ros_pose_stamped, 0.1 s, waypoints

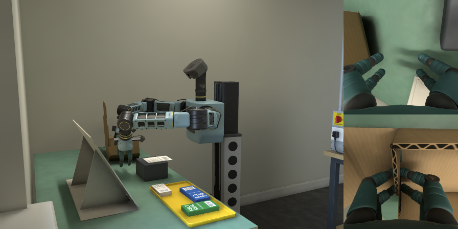R 534 -116 23, 20 2 -98, -9 100 0, 0, tips 18 -10 128, 19 4 125, -19 5 124, -19 -8 125. L 521 306 64, 4 -49 -87, -7 87 -49, 62, tips 19 39 124, 19 -39 124, -19 -40 126, -19 41 126. Base. Camera 590 1737 456, -20 -97 -13, -98 21 -1
right_pose: {position: {x: 0.5341, y: -0.1164, z: 0.0228}, orientation: {x: -0.045, y: 0.994, z: 0.004, w: 0.100}}
right_gripper: {position: 0.0000}
right_thumb: {thumb_x: 0.0176, thumb_y: -0.0104, thumb_z: 0.1283}
right_index: {index_x: 0.0186, index_y: 0.0037, index_z: 0.1245}
right_middle: {middle_x: -0.0186, middle_y: 0.0051, middle_z: 0.1238}
right_ring: {ring_x: -0.0186, ring_y: -0.0082, ring_z: 0.1253}
left_pose: {position: {x: 0.5208, y: 0.3064, z: 0.0638}, orientation: {x: -0.037, y: 0.967, z: -0.252, w: 0.010}}
left_gripper: {position: 0.0619}
left_thumb: {thumb_x: 0.0186, thumb_y: 0.0389, thumb_z: 0.1235}
left_index: {index_x: 0.0186, index_y: -0.0392, index_z: 0.1235}
left_middle: {middle_x: -0.0186, middle_y: -0.0405, middle_z: 0.1260}
left_ring: {ring_x: -0.0186, ring_y: 0.0409, ring_z: 0.1263}
base: {forward: 0.0000, left: 0.0000, turn_left: 0.000}

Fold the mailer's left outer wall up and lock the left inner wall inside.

right_pose: {position: {x: 0.5346, y: -0.1164, z: 0.0170}, orientation: {x: -0.045, y: 0.994, z: 0.005, w: 0.097}}
right_thumb: {thumb_x: 0.0177, thumb_y: -0.0029, thumb_z: 0.1251}
right_index: {index_x: 0.0186, index_y: -0.0046, index_z: 0.1205}
right_middle: {middle_x: -0.0186, middle_y: -0.0090, middle_z: 0.1155}
right_ring: {ring_x: -0.0186, ring_y: 0.0072, ring_z: 0.1167}
left_pose: {position: {x: 0.5220, y: 0.3020, z: 0.0618}, orientation: {x: -0.037, y: 0.957, z: -0.287, w: 0.010}}
left_gripper: {position: 0.0582}
left_thumb: {thumb_x: 0.0186, thumb_y: 0.0379, thumb_z: 0.1235}
left_index: {index_x: 0.0186, index_y: -0.0362, index_z: 0.1235}
left_middle: {middle_x: -0.0186, middle_y: -0.0375, middle_z: 0.1260}
left_ring: {ring_x: -0.0186, ring_y: 0.0379, ring_z: 0.1263}
base: {forward: -0.0002, left: 0.0000, turn_left: 0.000}
